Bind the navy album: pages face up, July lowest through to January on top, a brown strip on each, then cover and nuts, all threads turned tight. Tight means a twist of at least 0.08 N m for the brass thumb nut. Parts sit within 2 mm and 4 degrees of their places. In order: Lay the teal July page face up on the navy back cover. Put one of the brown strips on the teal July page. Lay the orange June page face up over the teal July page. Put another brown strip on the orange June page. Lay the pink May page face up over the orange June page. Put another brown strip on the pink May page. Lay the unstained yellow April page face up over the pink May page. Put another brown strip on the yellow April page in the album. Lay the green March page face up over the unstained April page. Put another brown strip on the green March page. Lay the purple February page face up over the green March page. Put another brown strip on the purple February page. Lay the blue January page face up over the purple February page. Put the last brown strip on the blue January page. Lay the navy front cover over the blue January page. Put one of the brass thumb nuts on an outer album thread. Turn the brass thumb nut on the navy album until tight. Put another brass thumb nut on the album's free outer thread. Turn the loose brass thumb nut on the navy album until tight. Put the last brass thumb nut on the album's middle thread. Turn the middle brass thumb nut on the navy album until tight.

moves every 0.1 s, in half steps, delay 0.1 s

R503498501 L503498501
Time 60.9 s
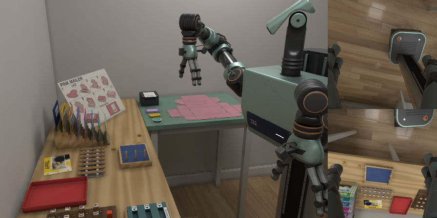C519 R526575574500600500539500408126t500425646i512574647m488574647e566549634 L580604407500600500461500592126t500575645i512426647m488426647e656530391

hold
L499500504503498501500
L497500509507494502500
L494500514511490503500
L489502520516486503500
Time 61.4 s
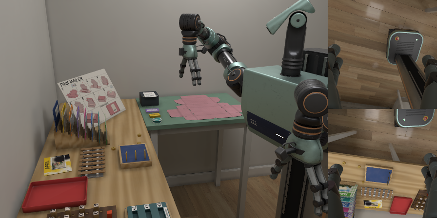C519 R527575574500600500539500408126t500425646i512574647m488574647e566549634 L579604408500600502459498591126t500575645i512426647m488426647e656530391

L484502528522480504500
L480500531526476504500
L476496537530472503500
L473492540537468503500
L467486544542462502500
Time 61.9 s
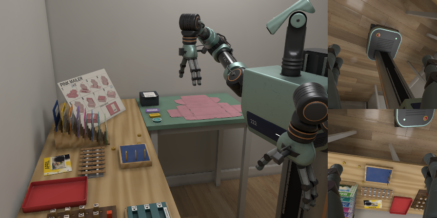C519 R527575574500600500539500408126t500425646i512574647m488574647e566549635 L574604416494597524441477578126t500575645i512426647m488426647e655533388

L462482545546458500500
L457476543549454497500
L452468540555450494500
L446460534562446491500
L439454525567444487500
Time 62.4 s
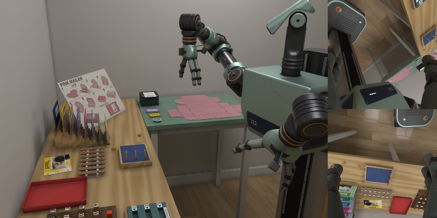C519 R526575574500600500539500408126t500425646i512574647m488574647e566549634 L562598428479578558417454531126t500575645i512426647m488426647e653540383

L435450514570442482500
L432446498573442477500
L428442483580440473500
L425444462585440469500
L426448443592440465500
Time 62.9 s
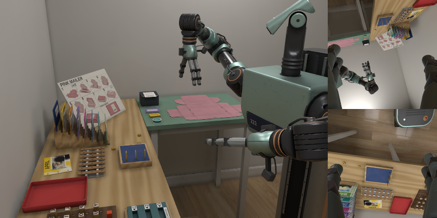C519 R526575574500600500539500408126t500425646i512574647m488574647e566549634 L543583428451537579413476458126t500575645i512426647m488426647e650550378

L430454430592442465500
L434456422588446466500
L439452425583448470500
L445450431575450472500
L453454437569454472500
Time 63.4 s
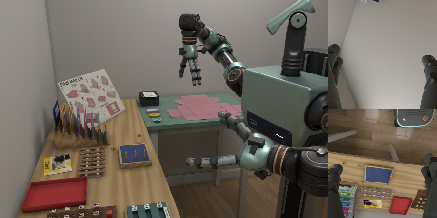C519 R527574574500600500539500408126t500425646i512574647m488574647e566549635 L526572411423502564443541429126t500575645i512426647m488426647e650562375

L461468437568458470500
L468486439570460468500
L477500440571460465500
L485514446570462463500
L493526452570464462500
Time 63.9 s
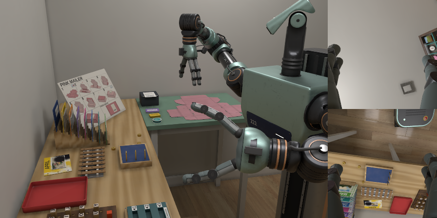C519 R526575574500600500539500408126t500425646i512574647m488574647e566549635 L515566392403499524490593464126t500575645i512426647m488426647e651561375

L502534458567464460500
L511530461553466461500
L520518462534468467500
L528506462516472470500
L534498462506474473500
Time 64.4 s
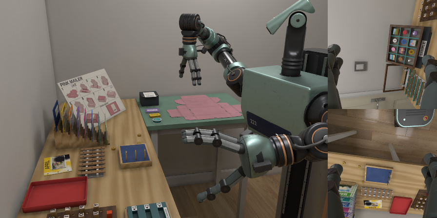C519 R526575574500600500539500408126t500425646i512574647m488574647e566549635 L516574380403526499526596512126t500575645i512426647m488426647e652559376

L538496467504476474500
L542498472505478475500
L545498478505480475500
L547498481505480475500
L550498485505482475500
